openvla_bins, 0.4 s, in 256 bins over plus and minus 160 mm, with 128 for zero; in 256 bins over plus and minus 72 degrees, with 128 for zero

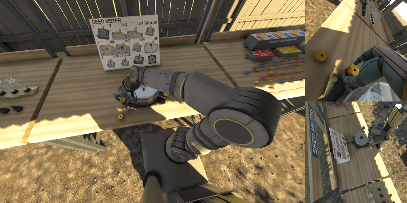R -158 -7 543, -1 53 85, -98 -16 8, 22, tips 13 15 105, 13 64 105, 5 36 62. Base. Head -10 58. Camera 520, 0 -53 -85

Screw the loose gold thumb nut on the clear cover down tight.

128 128 128 128 82 54 71 128 128 128 128 128 128 128 128 128 128 128 128 128 128
